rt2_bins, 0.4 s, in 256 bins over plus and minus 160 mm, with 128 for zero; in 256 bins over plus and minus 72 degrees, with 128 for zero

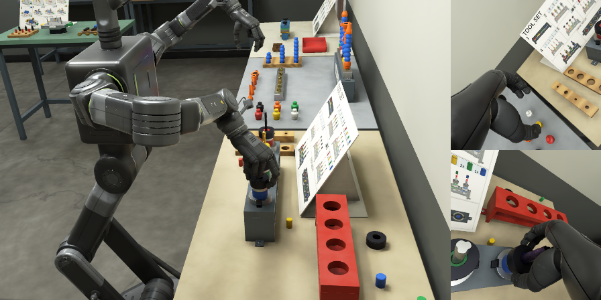R 424 -203 167, -1 -1 -100, 89 -46 0, 50, tips 15 13 125, 24 77 126, 6 78 126, -10 43 56, -22 42 51. L 333 450 342, 0 0 -100, -94 34 0, 57, tips 15 -11 124, 24 -83 126, 6 -83 125, -10 -40 66, -22 -40 59. Base. Camera 531 -1297 832, -16 87 -46, 99 14 -7

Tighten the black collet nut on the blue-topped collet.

0 127 128 128 128 129 201 120 128 129 128 128 129 128 128 128 128 128 127 131 127 128 130 127 127 128 128 128 128 104 128 128 128 128 128 128 128 128 128 128 128 128 128 128 128 128 128 128
